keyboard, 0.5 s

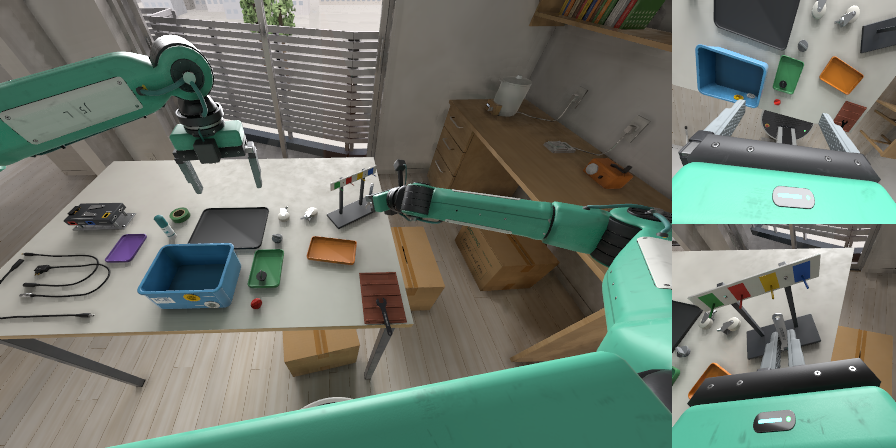R 114 519 596, -42 57 71, 88 6 47, 11. L -223 316 405, 0 100 0, 99 0 16, 110. Camera 635, 0 73 68, 100 0 0

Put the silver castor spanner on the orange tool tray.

R> a1 r6 s35 k12 e14 j7 x11
